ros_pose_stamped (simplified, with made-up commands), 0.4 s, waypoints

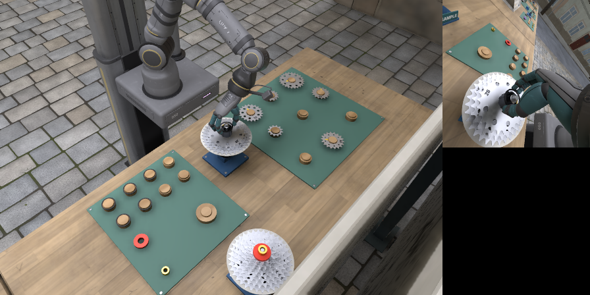R 432 -40 153, 3 7 -100, -26 -96 -7, 37, tips 12 14 105, 18 63 106, 3 64 106. Base. Camera 915 -550 892, -45 46 -77, 70 71 1
pose: {position: {x: 0.4316, y: -0.0401, z: 0.1529}, orientation: {x: -0.991, y: 0.130, z: -0.008, w: 0.037}}
gripper: {position: 0.0374}
thumb: {thumb_x: 0.0124, thumb_y: 0.0138, thumb_z: 0.1047}
index: {index_x: 0.0181, index_y: 0.0633, index_z: 0.1057}
middle: {middle_x: 0.0032, middle_y: 0.0644, middle_z: 0.1055}
base: {forward: 0.0000, left: 0.0000, turn_left: 0.000}

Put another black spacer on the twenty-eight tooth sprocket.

pose: {position: {x: 0.4316, y: -0.0372, z: 0.1489}, orientation: {x: -0.991, y: 0.130, z: -0.009, w: 0.036}}
gripper: {position: 0.0345}
thumb: {thumb_x: 0.0125, thumb_y: 0.0153, thumb_z: 0.1046}
index: {index_x: 0.0180, index_y: 0.0621, index_z: 0.1056}
middle: {middle_x: 0.0033, middle_y: 0.0631, middle_z: 0.1052}
base: {forward: 0.0007, left: 0.0008, turn_left: 0.000}
